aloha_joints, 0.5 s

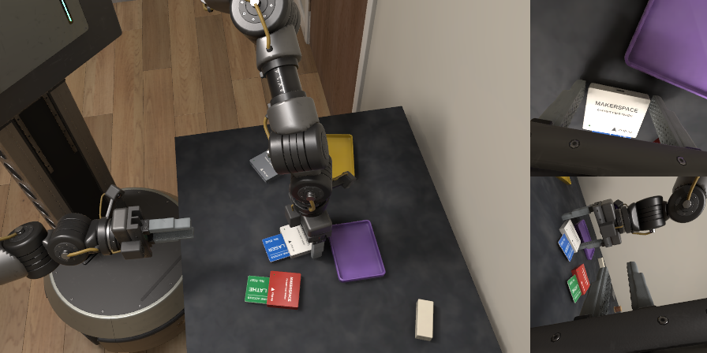R joints 10 32 -59 118 19 -13 112, 470 -45 129, 75 66 0, 0 0 100, 22. L joints 86 2 -125 54 -58 16 23, 626 129 13, 0 0 -100, 82 -57 0, 79. Torso joints 763. Camera 894 -314 955, -37 44 -82, 80 60 -4
[1.500, 0.039, -2.182, 0.940, -1.016, 0.283, 0.394, 0.72, 0.179, 0.566, -1.031, 2.065, 0.325, -0.222, 1.955, 0.20, 0.763]

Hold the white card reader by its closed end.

[1.589, 0.076, -2.134, 1.048, -1.080, 0.283, 0.426, 0.81, 0.179, 0.566, -1.031, 2.066, 0.325, -0.222, 1.954, 0.20, 0.764]
